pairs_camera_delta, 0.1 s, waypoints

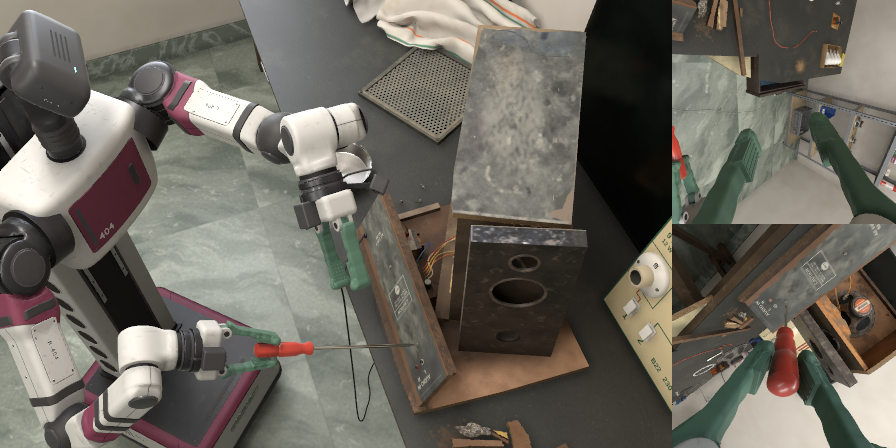R -110 207 1274, 91 6 40, 15 -97 -21, 21. L 18 76 1095, 28 96 8, 44 -5 -90, 48. Camera 1349, -8 -58 -81

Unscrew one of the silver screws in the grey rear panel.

R: position x=+0 y=-1 z=-2 rotation rx=+46.5 ry=+1.8 rz=+20.4 grip=-21 | L: position x=-1 y=+1 z=+1
